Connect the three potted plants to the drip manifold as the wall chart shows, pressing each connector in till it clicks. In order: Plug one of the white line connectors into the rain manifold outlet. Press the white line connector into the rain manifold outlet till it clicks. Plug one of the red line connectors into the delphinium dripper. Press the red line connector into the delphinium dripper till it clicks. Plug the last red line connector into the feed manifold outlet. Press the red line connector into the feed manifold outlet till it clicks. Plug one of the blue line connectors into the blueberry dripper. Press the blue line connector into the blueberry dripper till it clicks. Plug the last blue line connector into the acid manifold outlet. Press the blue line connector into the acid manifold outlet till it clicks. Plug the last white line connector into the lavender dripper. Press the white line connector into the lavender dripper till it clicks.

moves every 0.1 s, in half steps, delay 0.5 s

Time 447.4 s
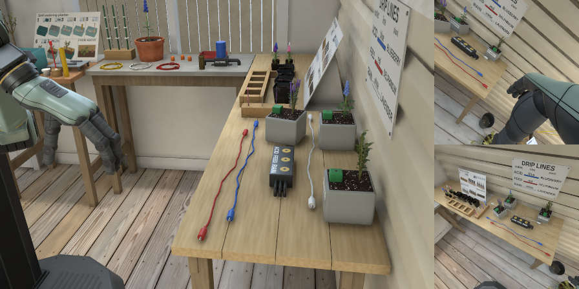C525 R430587423500600500599500484115t519487648i527625649m505626650r484626645e372592475

hold
B504500503
B513500510
B525500520
R508504501 B536501530
B546502538
R507502502 B551502541
B553502541
B552502541
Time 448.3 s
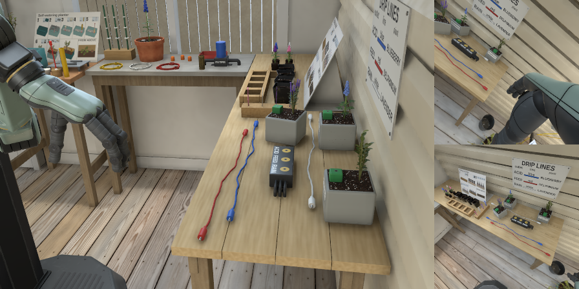C525 R435586424501600500599499485115t519487648i527625649m505626650r484626645e375592475

B548502538
B541501532
B531501523
B518500515
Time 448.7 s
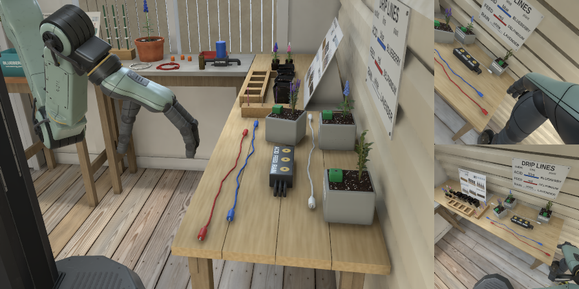C525 R468587436500600500600500497115t519487648i527625649m505626650r484626645e400592479

R490496497
hold
hold
hold
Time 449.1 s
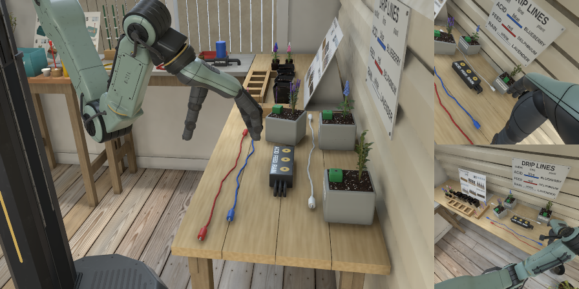C525 R498587449500600500600500508115t519487648i527625649m505626650r484626645e426592486

hold
hold
hold
hold
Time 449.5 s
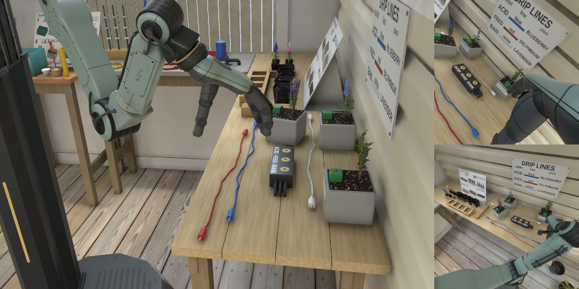C525 R500587451500600500600500510115t519487648i527625649m505626650r484626645e432592487

Ri499500500m500497500
Ri497500500m500477497r500485501
Ri495500500m501444479r500454492
Ri494500499m502435451r502428461
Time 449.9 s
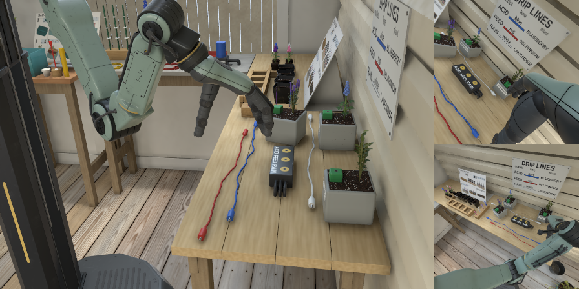C525 R501587452500600500600500510115t519487648i527625649m505626650r484626645e431592487

Rm502455447r503440441
Rm502483463r503471449
hold
Rm500499495r500499491
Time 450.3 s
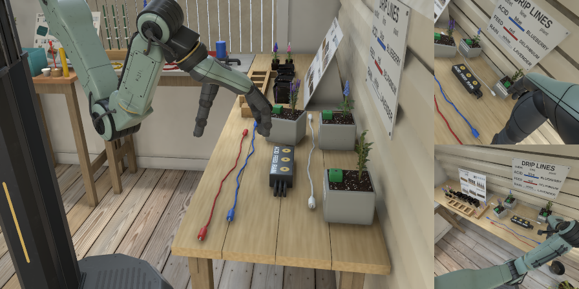C525 R501587452500600500600500510112t519487648i525625649m505610648r484617646e431592487

Rt500501500i499501500r500501494
R508512507492500493500t500504501i499497500r500501496
R521528515481502484500t500507501i499494500
R536550526473502480500t500509501i500491500
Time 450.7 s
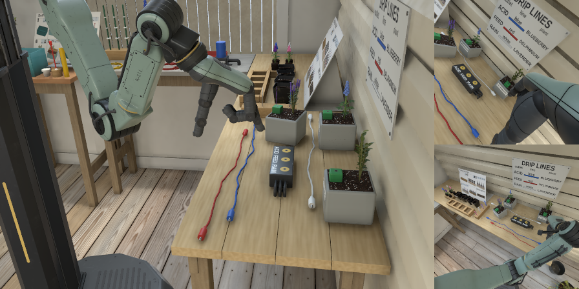C525 R501587452500600500600500510081t520487647i520620650m508553593r487548587e431592487

R553572535467498479500t500510501i500490500
R555590541467496482500t500511500i500490500
R551598547468494486500t500511500i500496500
R545596549471490494500t500506500i500501500
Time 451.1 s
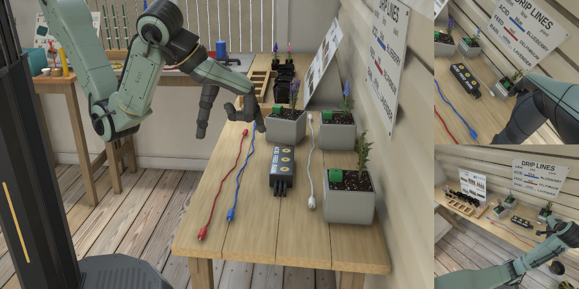C525 R502589452504600496599496510077t520489648i519618650m507553590r487548580e431593489

R544588550474486499500t500510501i501488500m500500498r500500498
R564572537479482505500t499500500i500498500m501500500r500500499
R593556522484478512500t500501500i500499500
R600546508489476513500t500498499m500500501r500500501
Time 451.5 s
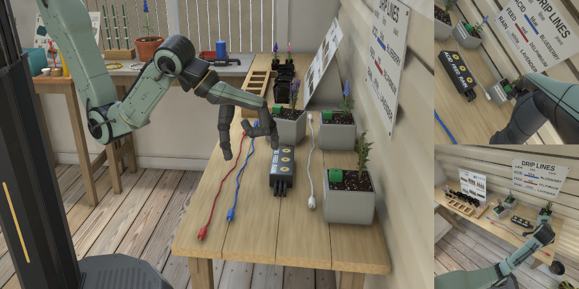C525 R514605459517595474598486513057t520503649i519605650m507553590r487548580e422603506

R588546505494480512500
R557538503496486508500
R525530504
R507518502
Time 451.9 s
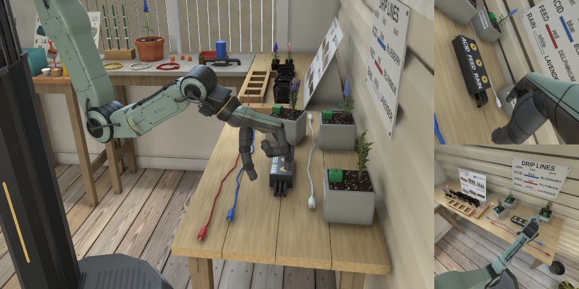C525 R527622467519590460596492527048t519510649i520600650m508552589r487548579e417606516

hold
hold
R502510499
R503518500
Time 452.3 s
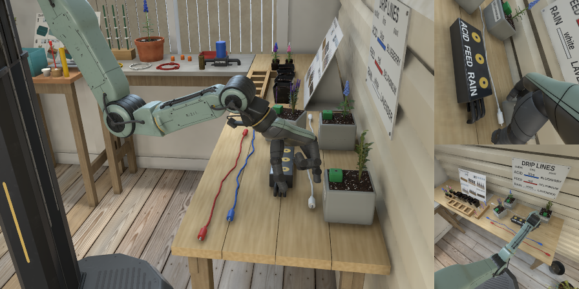C525 R543632468516589458592502539050t520509649i520603650m508553590r487548580e432601512

R501522502
R501522502
R500520500
R499512498
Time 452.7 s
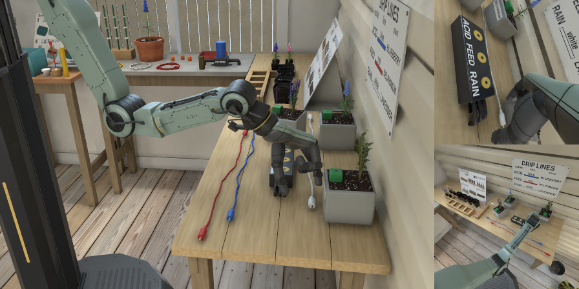C525 R543633468517589458592501539050t520509649i520603650m508553590r487548580e432601512

R494504495
R485502489
R474500482
R466500478
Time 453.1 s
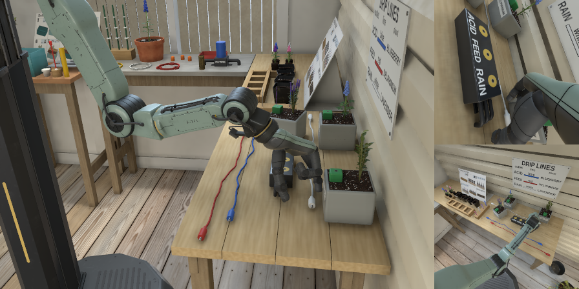C525 R543639468517589458592501539050t520509649i520603650m508553590r487548580e431601512

R461500481
R461500484
R461502487
R463500487
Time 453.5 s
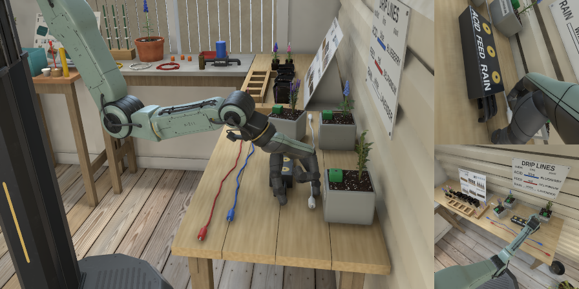C525 R541640466517589458592501539051t520509649i520604650m508553590r487548580e430601512

R473500490
R482500493
R494494495
R502488499t500502499
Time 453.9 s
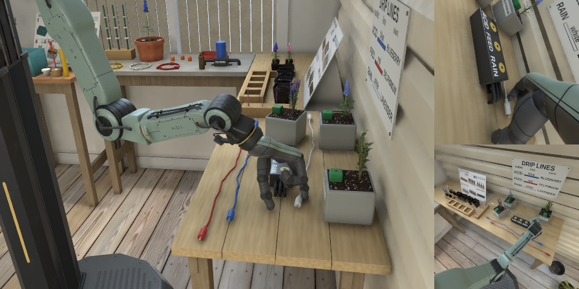C525 R533640462517589458592501539051t520509649i519604650m508553590r487548580e424603512

R504484502t500506494i500497497
R506484501500502500500t501510486i500493491
R508488501497506500500t502511482i501491486
R512490503492510499500t502509486i502491483
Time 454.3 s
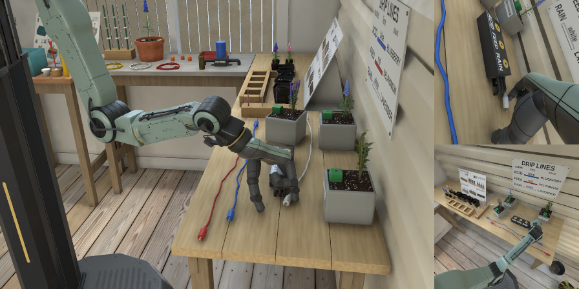C525 R527639460517589458592501539051t520509649i520603650m508553590r487548580e420605513

R516496508488514497500t501508493i502491489
R517500510484516495500t501507498i502491495
R516504508484518495500t500505499i501491499
R515506507484518495500t500506500i501495500
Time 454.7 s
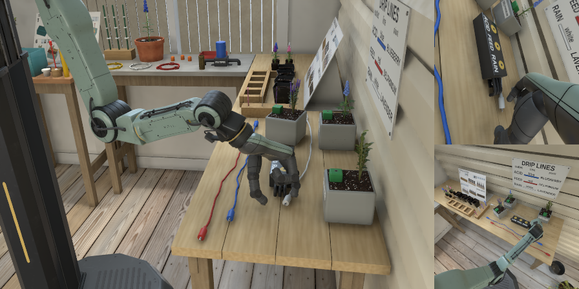C525 R528636460517589457593501538038t520518639i520597644m508553590r487548580e421604513

R513508508484518495500t499498501i500498499
R510506507482518496500t501505498i502490497m500500497r500500498
R509504506482518496500t500499500i500499500m501500500r500500501
R509504506484518495500t501503500m500500501r500500501
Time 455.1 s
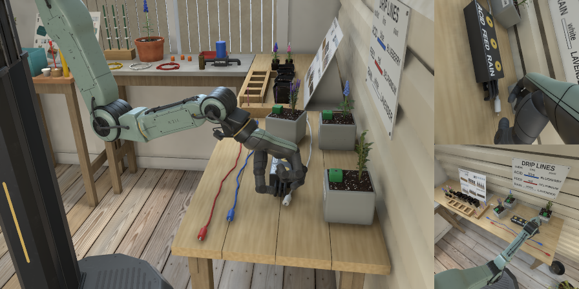C525 R531635461514584447596501527022t522528629i522585631m508553590r487548580e421605516

R506502505486514495500r500500501
R502502503489510495500t500501500
hold
R501500502
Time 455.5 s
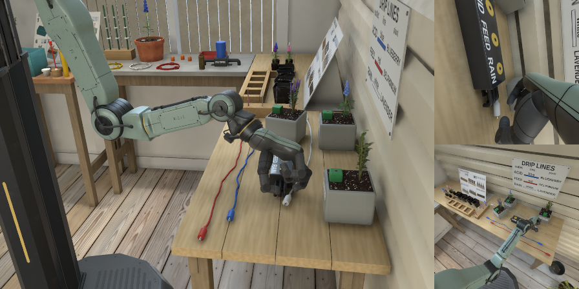C525 R534636462508576436599501513014t522531628i524577629m508553588r487548579e421606520

hold
hold
R497512500500502500500
R497522500501502502500
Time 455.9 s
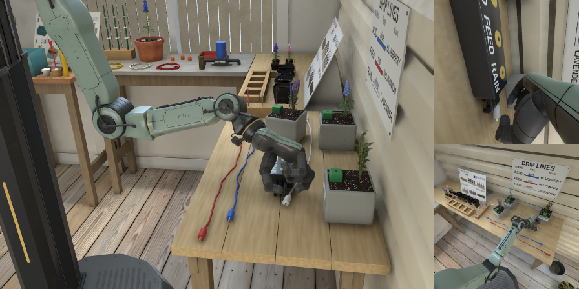C525 R535637463504570429600498503015t523533629i523580630m508552590r487548580e421606522

R497526500501502502500
R499524498
R498520501
R498512501
R500506500
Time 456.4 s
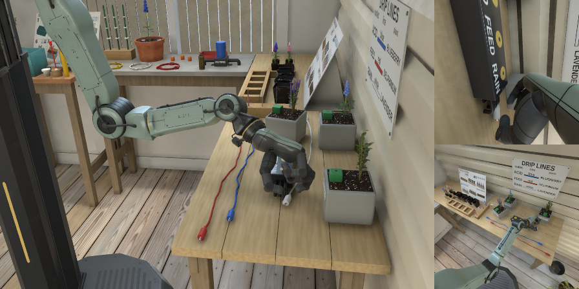C525 R535638463503570429600498502015t522532629i523580630m508552590r487548580e421606522

hold
Rt501500500
Rt501502500i500498500
Rt501505500i501495500
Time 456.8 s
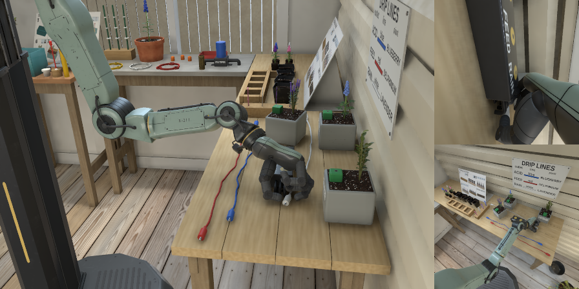C525 R534643463502570429600499501015t522532629i523580630m508552590r487548580e420606523

hold
Ri500495500
Ri500495500
Rt500501500i500495500
Rt500502500i501495500
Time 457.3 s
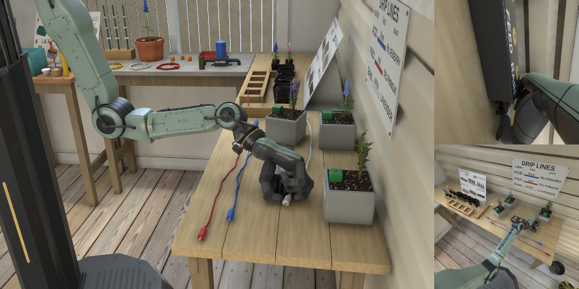C525 R534643463502570429600498502014t522533628i523580630m508552590r487548580e420606523

Rt500503500i501495500
Rt500500501i500499500
Rt500502498i500497498m500500499r500500499
Rt501506496i501493496m500499496r500500496
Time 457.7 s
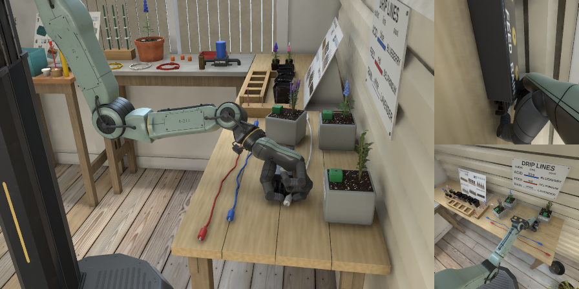C525 R535643463502570429600498502007t522537628i524574631m508552590r487548580e420606523

Rt501509495i502490495
R497502500m500500496r500500496
R498494501t501509497i501491497m500500496r500500497
R498484501t501510496m500500496r500500497
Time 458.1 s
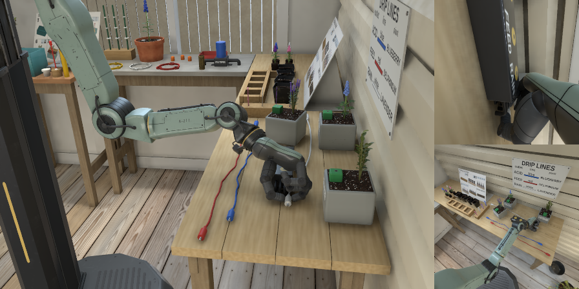C525 R535643463502570429600498501005t522539629i524572631m508552590r487548580e420606523

R500472500t501506497i501494498m500500496r500500497
R500466500t501504498i501497499m500500496r500501497
R500476500m500500496r500501497
Rm500500496r500501497
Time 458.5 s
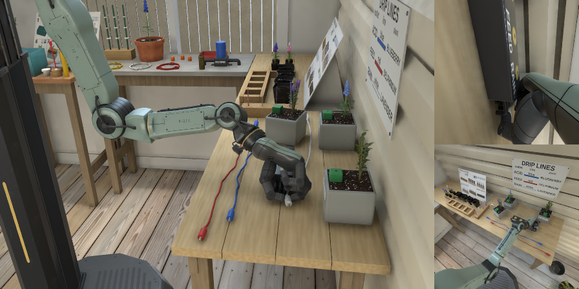C525 R534643463502570429600498501002t522540628i525570629m508552585r487549575e420606523

Ri500497499m500501497r500501497
hold
R500500500502502499500
R500496500502504496500i501496498m500501499r500502499
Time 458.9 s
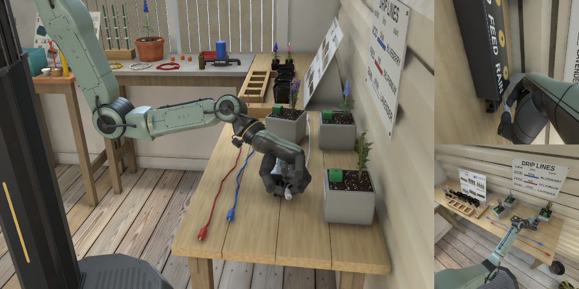C525 R534637463502570429600498501003t522540628i525570630m508552580r487549571e421606522

R500492500504508492500t501506498i501495498
R500488500507518482500
R500484500511526475500
R500478503514530468500t501507497i501494498
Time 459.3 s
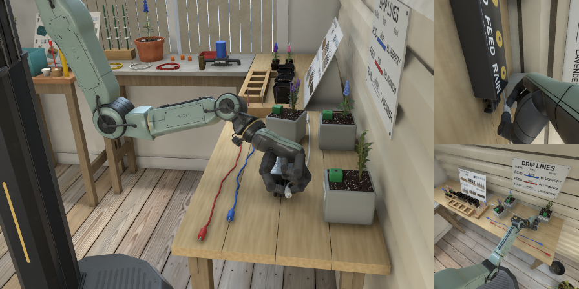C525 R534637463502570429600498501003t522539628i524570630m508553576r487550568e421606522

R499474506514532465500t501508496i501493497
R499472508514534465500t501509496i501492497
R497470510514534465500t501511495i501491496
R498470511514534465500t502512494i502490495
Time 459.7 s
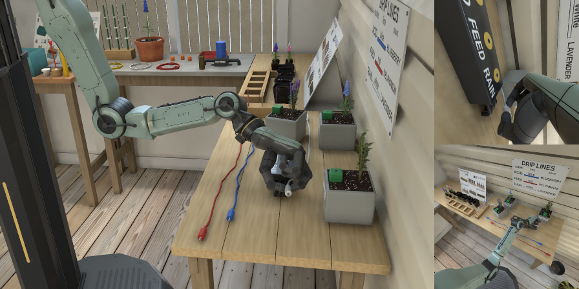C525 R534635463502573432599489490003t523540629i525570630m508554575r487552567e421606523

R499472513514534465500t502513493i502489494
R501472512514536465500
R501472512514536465500
R502476516512534466500
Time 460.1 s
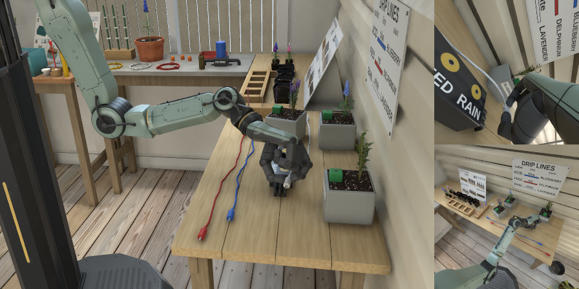C525 R534630464506580440587466464003t522540629i524569630m508554575r487552567e419606524

R503484520512534466500
R502490526514534465500
R501494529514534465500
R501496529514534465500
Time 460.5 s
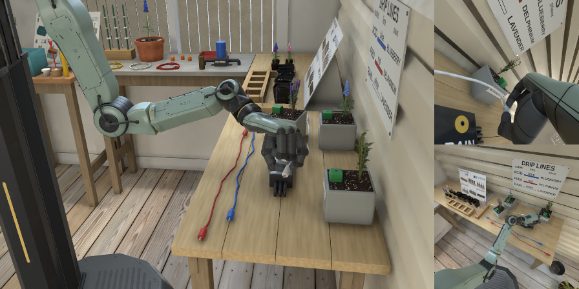C525 R534624467514583446563451439003t522540629i524569630m508554575r487552567e420606526

R502498530515534467500
R501498532515532467500
R500500530516532464500
R500502530516534464500
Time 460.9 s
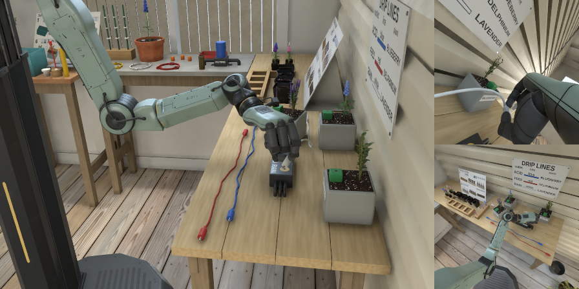C525 R535620472523584450530445422003t522540629i524569630m508554575r487552567e424605528

R501504529515534467500
R501508529515532467500
R500510524517532465500
R500514517517534465500
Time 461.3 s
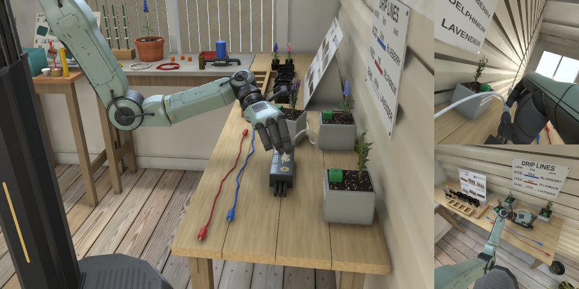C525 R536620479534581452494451413003t522540629i524569630m508554575r487552567e428604531

R500516510515532467500
R499516506514528472500
R500512503511522477500
R500508503508516484500
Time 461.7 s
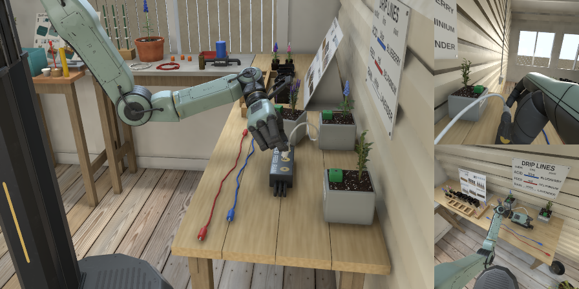C525 R536620485544576451461467414003t522540629i524569630m508554575r487552567e434601533

R498504501505510489500t503512494i502491496
Rt502508496i501495498
Rt502506497i501496499
hold
